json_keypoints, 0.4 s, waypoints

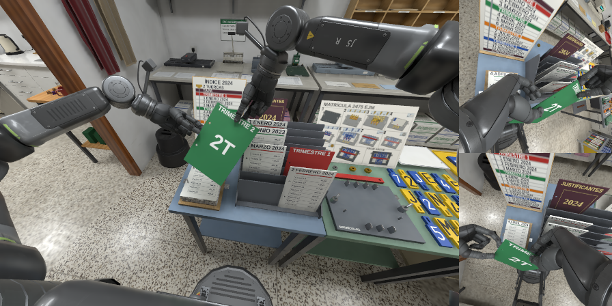R 461 43 354, -52 48 -71, 75 -15 -64, 0, tips 15 41 124, 24 52 126, 5 54 124, -10 43 56, -22 42 51. L 442 163 310, -35 -88 -32, -78 9 62, 21, tips 15 -29 124, 24 -65 125, 6 -65 125, -10 -40 66, -21 -39 60. Base. Head 8 45. Camera 74 14 600, 70 10 -71, 14 -99 0
{"right": {"points": [522.9, -14.5, 439.1, 453.6, 44.5, 360.2, 468.6, 41.6, 347.4], "thumb": [14.5, 41.1, 124.1], "index": [23.5, 51.9, 125.5], "middle": [5.1, 53.6, 124.4], "ring": [-10.4, 42.7, 56.1], "little": [-22.0, 41.9, 50.9]}, "left": {"points": [484.9, 268.6, 348.6, 426.3, 164.9, 323.2, 458.6, 161.1, 297.8], "thumb": [15.0, -29.1, 124.3], "index": [23.9, -65.4, 125.4], "middle": [6.3, -65.4, 125.2], "ring": [-9.8, -40.4, 66.2], "little": [-21.2, -38.7, 60.0]}, "base": [0.0, 0.0, 0.000], "head": [0.141, 0.786]}

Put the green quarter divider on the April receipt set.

{"right": {"points": [523.2, -14.4, 439.0, 453.9, 44.6, 360.2, 468.9, 41.7, 347.3], "thumb": [17.8, 61.8, 115.5], "index": [20.7, 40.8, 120.7], "middle": [5.0, 45.2, 120.1], "ring": [-10.7, 43.0, 56.1], "little": [-21.4, 41.1, 51.5]}, "left": {"points": [476.9, 253.4, 345.3, 424.9, 148.8, 314.4, 446.8, 146.7, 297.3], "thumb": [15.0, -35.1, 124.3], "index": [23.9, -57.1, 125.5], "middle": [6.3, -56.9, 125.3], "ring": [-9.8, -40.5, 66.3], "little": [-20.9, -38.6, 59.9]}, "base": [-0.1, 0.2, 0.000]}
